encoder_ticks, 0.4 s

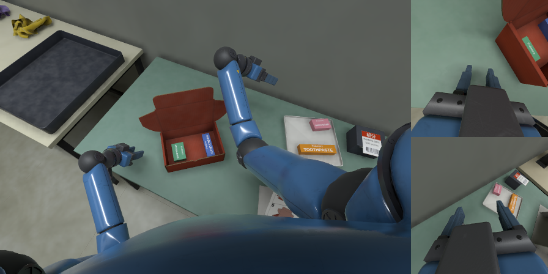R joints -3 31 84 -57 -103 45, 614 -369 267, 6 -82 -57, -89 -30 34, 76. L joints 14 -4 104 31 -79 -53, 500 202 64, 45 -41 -80, -63 -77 4, 35. Torso joints 705. Base. Head -12 61. Camera 95 -13 833, 47 -10 -88, -21 -98 0
2012,2398,3003,1396,875,2555,76,2202,1999,3233,2397,1155,1451,35,705,0,0,2048,1911,2743

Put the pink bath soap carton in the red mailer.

2149,2533,2720,1528,988,2704,76,2202,1999,3233,2397,1154,1451,35,705,0,0,2048,1911,2743
